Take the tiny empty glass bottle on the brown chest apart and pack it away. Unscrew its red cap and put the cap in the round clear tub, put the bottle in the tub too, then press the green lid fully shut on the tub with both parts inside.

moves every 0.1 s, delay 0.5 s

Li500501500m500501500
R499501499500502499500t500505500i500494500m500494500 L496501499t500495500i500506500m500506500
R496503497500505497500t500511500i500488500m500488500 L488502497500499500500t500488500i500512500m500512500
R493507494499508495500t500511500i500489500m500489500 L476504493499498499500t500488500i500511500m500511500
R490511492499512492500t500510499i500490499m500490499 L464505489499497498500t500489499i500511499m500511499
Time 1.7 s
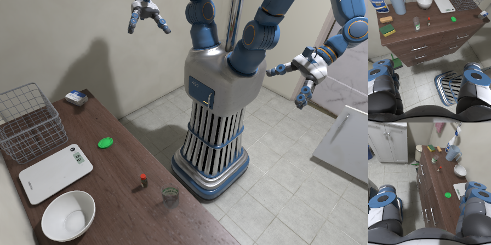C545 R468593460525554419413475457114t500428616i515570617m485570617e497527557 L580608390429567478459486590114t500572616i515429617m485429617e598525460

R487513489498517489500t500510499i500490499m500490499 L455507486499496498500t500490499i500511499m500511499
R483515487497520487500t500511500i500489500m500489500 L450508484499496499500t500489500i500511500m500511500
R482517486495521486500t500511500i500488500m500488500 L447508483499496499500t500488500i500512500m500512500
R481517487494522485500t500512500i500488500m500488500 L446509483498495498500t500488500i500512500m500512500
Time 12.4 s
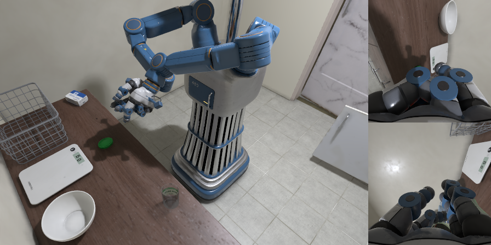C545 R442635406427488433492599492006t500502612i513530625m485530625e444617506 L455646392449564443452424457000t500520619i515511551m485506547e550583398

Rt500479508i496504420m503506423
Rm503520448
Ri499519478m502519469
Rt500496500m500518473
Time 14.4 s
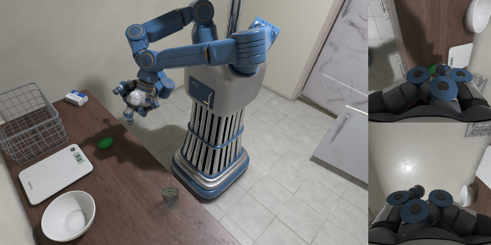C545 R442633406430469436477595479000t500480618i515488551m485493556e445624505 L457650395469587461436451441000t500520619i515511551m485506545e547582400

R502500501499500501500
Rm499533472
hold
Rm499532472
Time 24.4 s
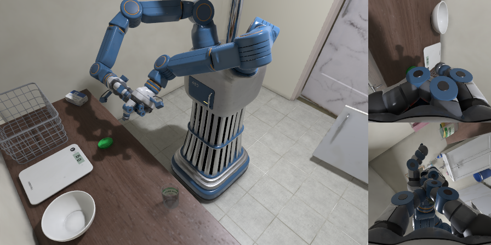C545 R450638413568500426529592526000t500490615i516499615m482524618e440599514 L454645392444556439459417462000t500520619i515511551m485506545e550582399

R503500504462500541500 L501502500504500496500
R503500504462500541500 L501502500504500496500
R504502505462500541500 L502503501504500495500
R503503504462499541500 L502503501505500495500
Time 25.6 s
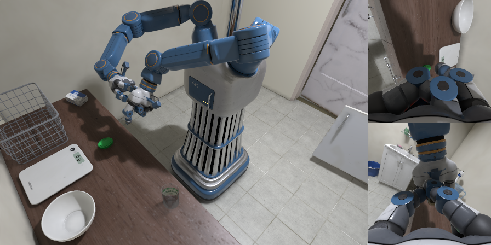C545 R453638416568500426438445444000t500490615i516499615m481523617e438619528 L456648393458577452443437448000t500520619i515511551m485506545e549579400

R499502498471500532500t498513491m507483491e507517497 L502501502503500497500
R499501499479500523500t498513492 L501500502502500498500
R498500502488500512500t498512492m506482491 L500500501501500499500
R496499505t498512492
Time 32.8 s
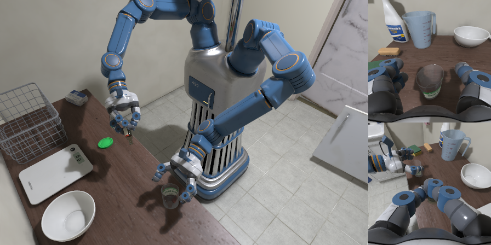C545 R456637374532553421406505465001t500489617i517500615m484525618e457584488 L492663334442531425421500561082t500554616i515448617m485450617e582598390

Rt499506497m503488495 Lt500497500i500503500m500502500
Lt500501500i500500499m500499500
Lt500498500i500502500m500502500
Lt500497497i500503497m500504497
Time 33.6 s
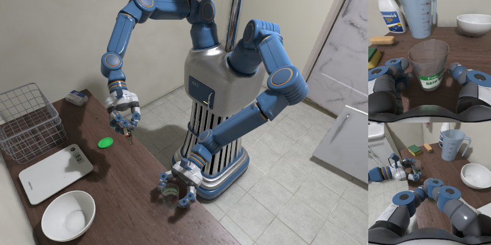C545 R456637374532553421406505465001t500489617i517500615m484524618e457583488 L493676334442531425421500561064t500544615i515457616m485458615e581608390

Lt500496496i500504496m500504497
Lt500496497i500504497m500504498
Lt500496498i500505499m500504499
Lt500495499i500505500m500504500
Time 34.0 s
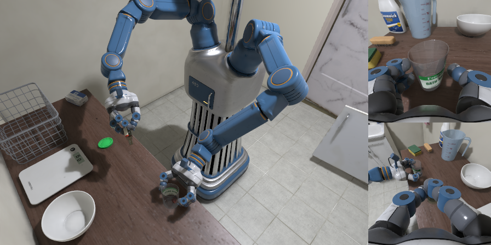C545 R456637374532553421406505465001t500489617i517500615m484524618e457584488 L493676334442531425421500561057t500541612i515461613m485462613e581608390

Lt500495500i500505500m500505500
Lt500495500i500505500m500505500
Lt500501500i500500499m500505500
Lt500499499i500501499m500501499
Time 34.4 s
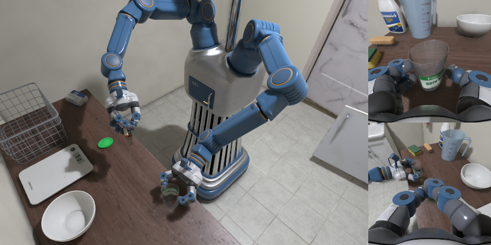C545 R456637374532553421406505465001t500489617i517500615m484524618e457584488 L493676334442531425421500561048t500537608i515465609m485466610e581608390

Lt500496498i500503499m500501499
Lt500494498i500504499m500502499
Lt500494498m500503499
Li500504499
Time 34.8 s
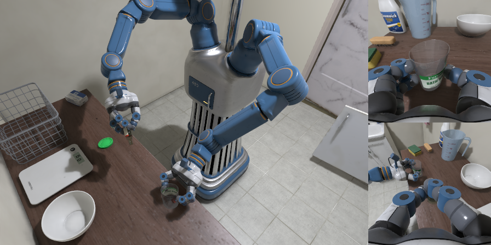C545 R456637374532553421406505465001t500489617i517500615m484524618e457584488 L493675334442531425421500561041t500533609i515469610m485470610e581608390

hold
hold
L500499504
L500498509
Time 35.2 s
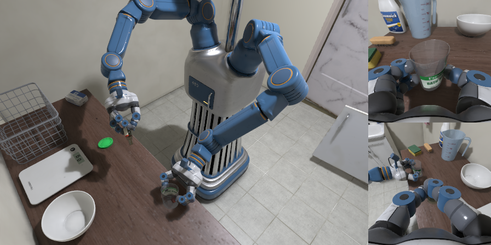C545 R456637374532553421406505465001t500489617i517500615m484524618e457584488 L493676334442531425421500561040t500533608i515469610m485471609e581608390

L500498512
L500499513
L499499513
L499500513
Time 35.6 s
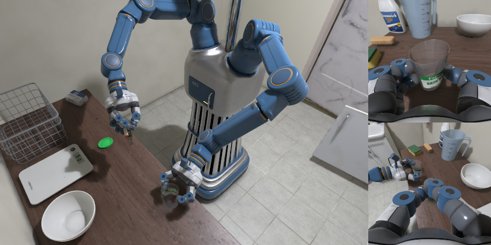C545 R456637374532553421406505465001t500489617i517500615m484524618e457584488 L493676334442531425421500561040t500533608i515469610m485470609e581608390

L499500512
L499501510
L500500506
Lt500496499i500503499m500503499
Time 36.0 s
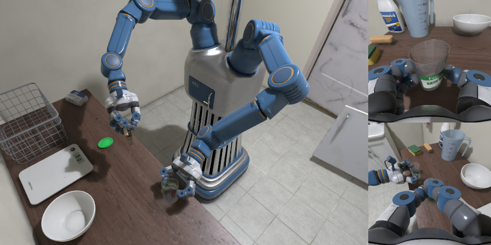C545 R456637374532553421406505465001t500489617i517500615m484524618e457584488 L493675340442531425421499561040t500533608i515469610m485470609e582607390

Lt500499500i500501500m500501500
Lt500501500i500499500m500499500
Lt500501500m500498500
Lt500502500i500498500m500497500
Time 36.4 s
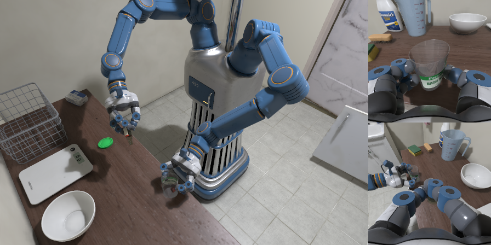C545 R456637374532553421406505465001t500489617i517500615m484524618e457584488 L492676344442531425421500561040t500533608i515469610m485470609e581607390

Lt500503500i500497500m500497500
Lt500506502i500494502m500493502
Lt500506503i500493503m500492503
Li500495503
hold
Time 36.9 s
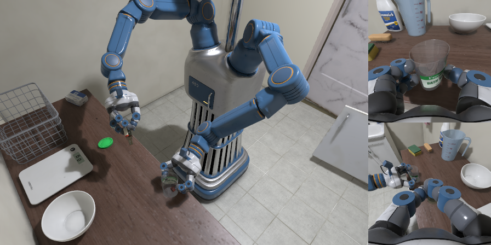C545 R456637374532553421406505465001t500489617i517500615m484524618e457584488 L492675344442531425421500561042t500534608i515468610m485470610e581607390

hold
hold
L504497506
L509494512
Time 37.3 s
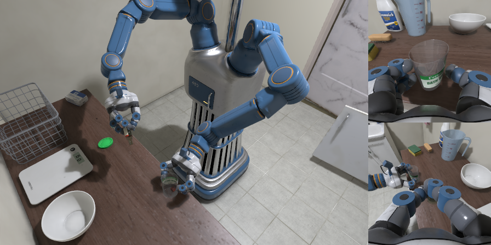C545 R456637374532553421406505465001t500489617i517500615m484524618e457584488 L492675344442531425421500561052t500539610i515463611m485464611e581607390

Rm502488494 L516489518
L522485520500501499500
L527478509503503496500t500498500i500501500m500502500
R501500500500501500500 L532472494506505494500t500499499i500501499m500501499
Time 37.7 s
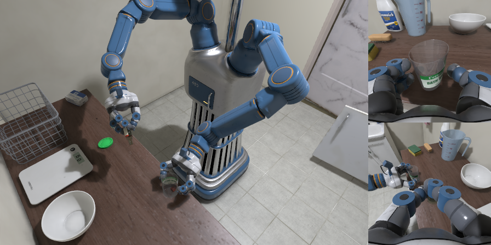C545 R456637374532553421406505465001t500489617i517500615m484524618e457584488 L492675345442531425421500561057t500541611i515461613m485461613e581607390

R506501496501502501500 L535468483507506492500t500498500i500501500m500502500
R514502492503503503500 L537465478508507491500t500497499i500503499m500503499
R523504485505505505500 L537464475509508491500t500500499i500500499m500499500
R531506479506508506500t499508495i498499499m504488494 L537464475509508491500m500499500
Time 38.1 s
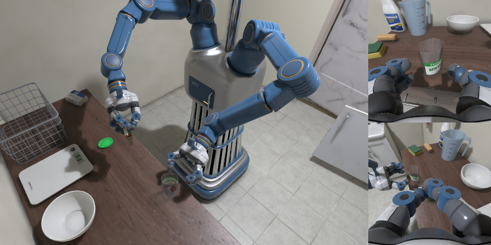C545 R456637374532553421406505465000t500489617i517500615m484524618e457584488 L500670352441533426422500562057t500541611i515461613m485460613e587601391

R536508475507509507500t499508495 L538464475509508491500t500502500i500499500
R537508475507510508500t499509495i498497499m504486494 L537465475509508491500
R537507474507510508500t499510494i498496498m504485493 L534468478508507491500
R537507474507510508500t499511493i498495497m504484492 L530472481507507493500
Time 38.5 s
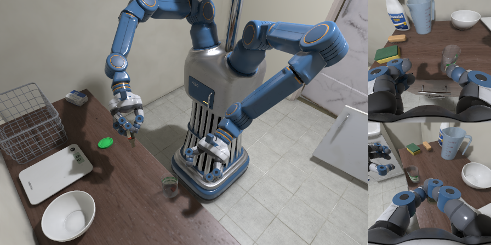C545 R460638371527556422405503469000t500489617i517500615m483524618e459582486 L515656344439548436428502570053t500539611i515462612m485463612e599578397

R535507475507510507500t499512491i498494496m504482491 L521479486506505495500
R533506477506509507500t499514490i498493495m504481490 L514487491504503497500
R527504482505507506500t499513491 L506493496
R518502489503505504500t499513492 L502498500500501499500
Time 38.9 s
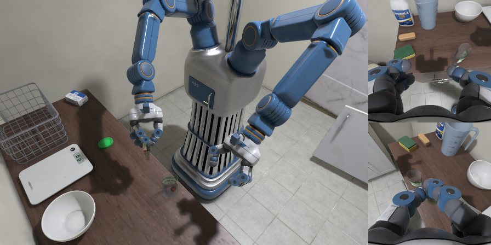C545 R475641360511566426402495482000t500489617i517500615m483524618e478575473 L532640333440563451437502578056t500540610i515462612m485462612e607563407

R509501495t499511493i498496497m505482491
Rt499507496i498499500m506486494
Rt499505497i498501501m505488495
Rt499505497 L500500500
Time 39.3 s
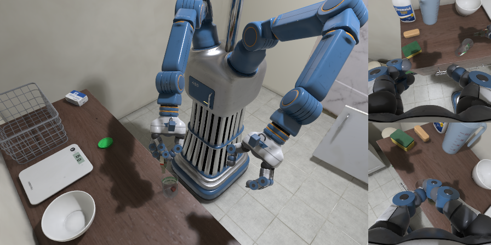C545 R490645350494573432401487494000t500490616i517498614m483524618e505580460 L540632328442571460443500582056t500540611i515461612m485461612e609561409

Rt499506497
Rt499506497
Rt499507496
hold
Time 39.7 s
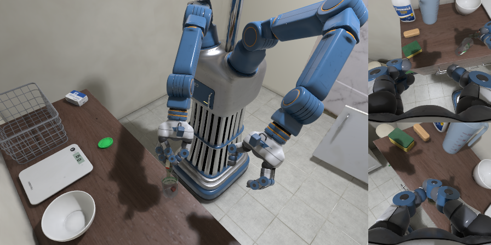C545 R493645348490574434401484497000t500490616i517499615m483524618e512585457 L540632328442571460443500582056t500540611i515461612m485461612e609561409

hold
R501505500
R501511500
R500514501
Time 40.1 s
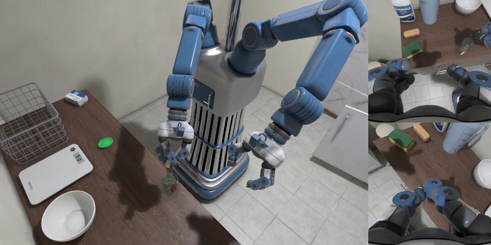C545 R493645348490574434401484497000t500489617i517499615m484524618e512585457 L540632328442571460443500582056t500540611i515461612m485461612e609561409

R500514500
R500516500
R500516501
R500513501
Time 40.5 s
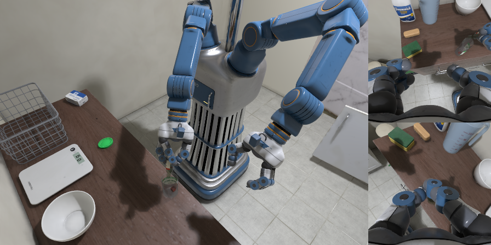C545 R494647348490574434401484497000t500489617i517499615m484524618e512586457 L540632328442571460443500582056t500540611i515461612m485461612e609561409

R500511500t499505497i499500500m502491496
R500506500t500502499m501497499
Rt500499500i500501500m500501500
Rt500499500i500501501
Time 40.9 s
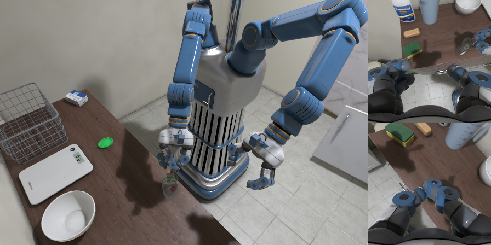C545 R493654348490574434401484497000t500489617i517499615m484524618e512590456 L540632328442571460443500582056t500540611i515461612m485461612e609561409

Rt500498500i500502502m501502500
Rt500497499i499504502
Rt500492500i499507504m501505499
Rt500487500i499515503m501510499
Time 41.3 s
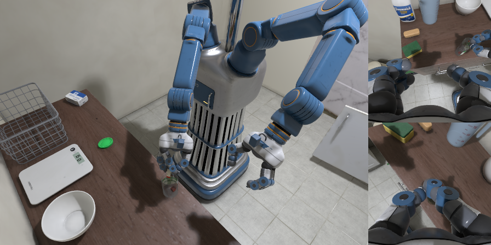C545 R493658348490574434401484497001t500489617i517499615m483525618e512593456 L540632328442571460443500582056t500540611i515461612m485461612e609561409

Rt500483499i499528503m501514499
Rt500488499i499523501m500510499
Rt500493499m500504500
Ri499512500m500499500
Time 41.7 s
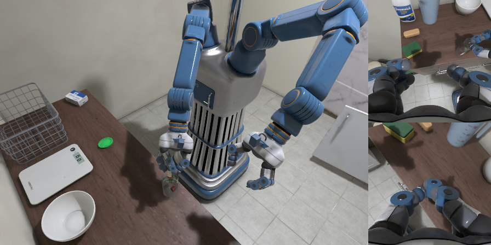C545 R493658348490574434401484497005t500486617i517500615m484527618e512592456 L540632328442571460443500582056t500540611i515461612m485461612e609561409

Ri499507499m500497500
Rm500496500
Rm500495500
Rm500495500
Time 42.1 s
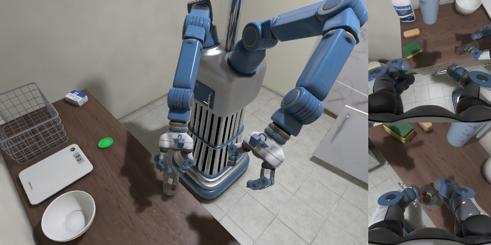C545 R493657348490574434401484497035t500471616i516519618m485538617e512592456 L540632328442571460443500582056t500540611i515461612m485461612e609561409

Rm500494500
R501499500
R501492500
R500483501
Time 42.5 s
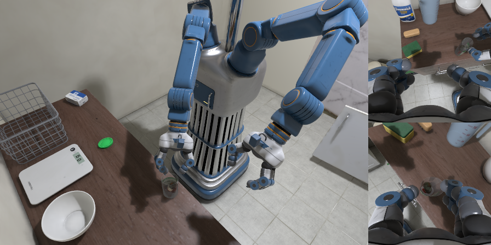C545 R493657348490574434401484497039t500470616i515527617m485536617e512592456 L540632328442571460443500582056t500540611i515461612m485461612e609561409

R497471503500501500500
R492464506500502500500
R476474515500507499500
R461491526499511498500
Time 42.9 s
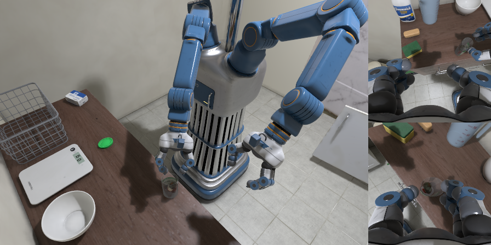C545 R494657348490574434401484497037t500470616i515528617m485530617e512592456 L540632328442571460443500582056t500540611i515461612m485461612e609561409

R454500531498513497500
R452503531498513497500
R452505531498513498500
R453505531497513498500
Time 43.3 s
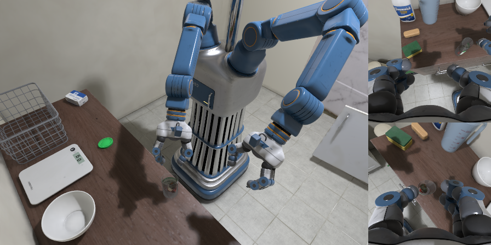C545 R491644349489574433401484500036t500470616i515528617m485529617e512584458 L540632328442571460443500582056t500540611i515461612m485461612e609561409

R453504531497513498500
R454504531497513498500
R454505531496513498500
R453505531496513498500
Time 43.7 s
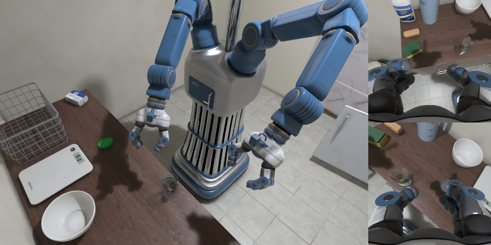C545 R470645363479573435402489519036t500470616i515528617m485529617e506572463 L540632328442571460443500582056t500540611i515461612m485461612e609561409

R453508530496513498500
R457514528496512498500
R468528521497509499500
R481542513498505499500
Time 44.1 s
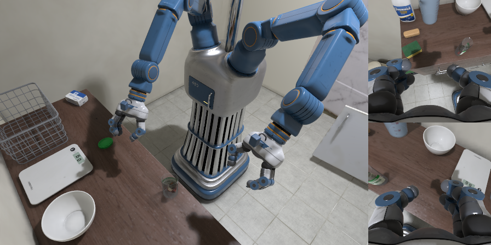C545 R449647376468570436408493539036t500470616i515528617m485529617e497566468 L540632328442571460443500582056t500540611i515461612m485461612e609561409

R492546506
R497540502
R500529501
R501519501
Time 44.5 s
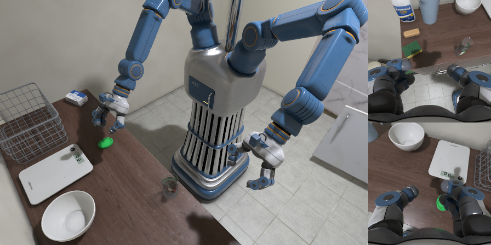C545 R430652389459567439417499555036t500470616i515528617m485529617e486566473 L540632328442571460443500582056t500540611i515461612m485461612e609561409

R501515500
R501515500e502512495
R500513500e502511495
R502511501e500509497
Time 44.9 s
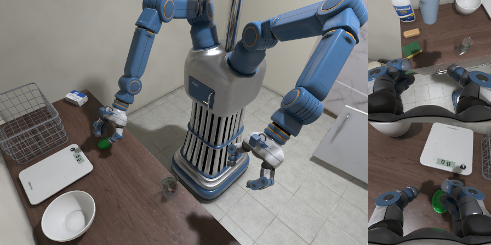C545 R426671391458567439418500557036t500470616i515528617m485529617e477578472 L540632328442571460443500582056t500540611i515461612m485461612e609561409

R505506501e502503498
R511504502e503499498
R516503502
R519502502m497499500
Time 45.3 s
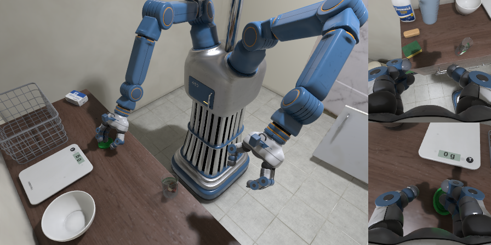C545 R427678391458567439418500557036t500470616i515528617m485529617e476585470 L540632328442571460443500582056t500540611i515461612m485461612e609561409

R520502502
R520502502
R520502502m493498500
R520501502
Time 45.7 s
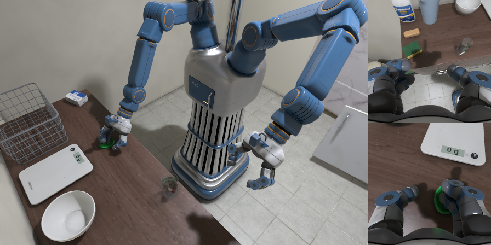C545 R429680391457567439418500557036t500470616i515528617m489529617e477586469 L540632328442571460443500582056t500540611i515461612m485461612e609561409

R521501502m492498500
R520502502m493498500
R517502502m493498500
R514501502m492498500
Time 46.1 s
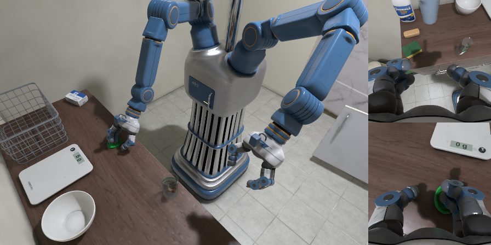C545 R437680392457567439418500557036t500470616i515528617m489529617e481583468 L540632328442571460443500582056t500540611i515461612m485461612e609561409

R509496501
R504489501m491499499
R501484500
R500483500m501501500
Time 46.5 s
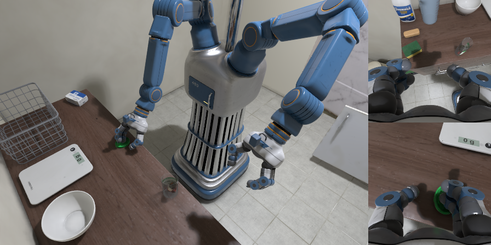C545 R445680393457567439418500557036t500470616i515528617m488529617e486580466 L540632328442571460443500582056t500540611i515461612m485461612e609561409

R500489500m505501500
hold
hold
hold
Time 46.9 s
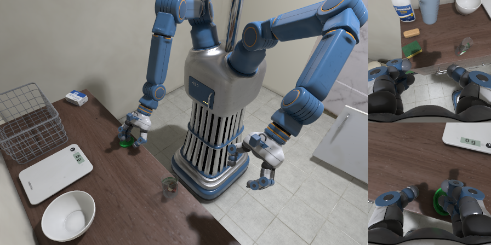C545 R448677393458567439418500557035t500470616i515528617m480527617e489577466 L540632328442571460443500582056t500540611i515461612m485461612e609561409

hold
hold
hold
R500492501
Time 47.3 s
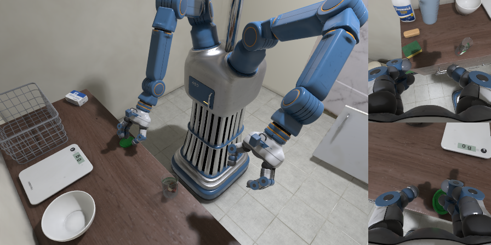C545 R448673393458567439418500557036t500470616i515528617m483528617e489574467 L540632328442571460443500582056t500540611i515461612m485461612e609561409

R500482501
R501468500
R500458502
R497450510
R492449522500501501500
R487462538499501501500
R482478552498501501500e477470541
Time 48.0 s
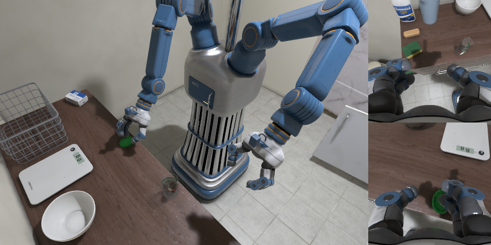C545 R448669393458567439418500557036t500470616i515528617m484528617e490571468 L540632328442571460443500582056t500540611i515461612m485461612e609561409

R479488559499500502500
R480491560499500502500 L498500501
R480492561498500501500 L494501505501499499500
R480493561498500501500 L487502510502499498500
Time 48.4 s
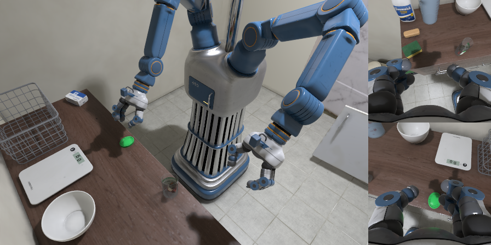C545 R447649398457567439418500558036t500470616i515528617m484528617e494555477 L540632328442571460443500582056t500540611i515461612m485461612e609561409

R479493561499501501500 L474504519504498496500
R479493560499501501500 L464508526506497494500
R480493559498500502500 L458509531507496492500
R480493558e496494546 L454510535507495491500
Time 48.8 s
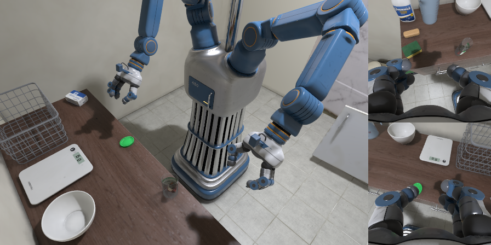C545 R438642422455564438419499558036t500470616i515528617m484528617e483544496 L540632328442571460443500582056t500540611i515461612m485461612e609561409

R480492558499500501500 L451510537507495490500
R481492558499501501500 L449511537507495490500
R483493554498501501500 L448513538507495490500
R484494546499500501500 L448515538507496491500
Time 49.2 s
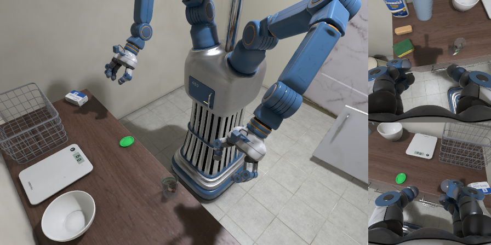C545 R429638449453562437419499559036t500470616i515528617m484528617e474539519 L529635335447576463441499581056t500540611i515461612m485461612e598555410

R489496533500500501500 L449518537506497491500
R493497521500500501500 L450521536506497491500
R496498511 L451523536506498492500e453520507
L452526535506499492500
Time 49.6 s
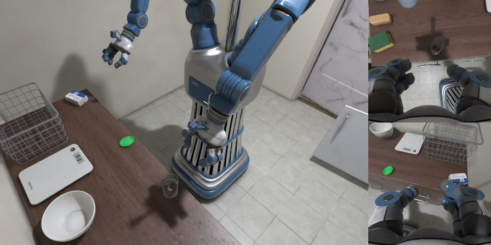C545 R421635474451559436420499560036t500470616i515528617m484528617e473536539 L508640351461587469435499576056t500540611i515461612m485461612e573548414

L453528535506500493500
L453529535505500493500
L454529535505500493500
L454529534505500493500
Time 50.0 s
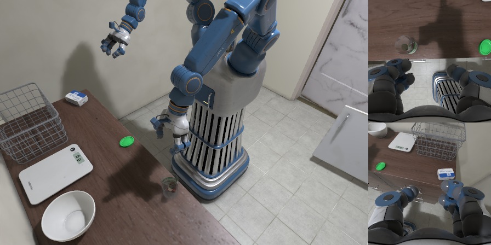C545 R416633490450558435420498560036t500470616i515528617m484528617e475536549 L486648367476594476431501572056t500540611i515461612m485461612e548551418

L459526530505500494500
L465523526504500495500
R501500500 L474516519503500497500
L483510514502500498500
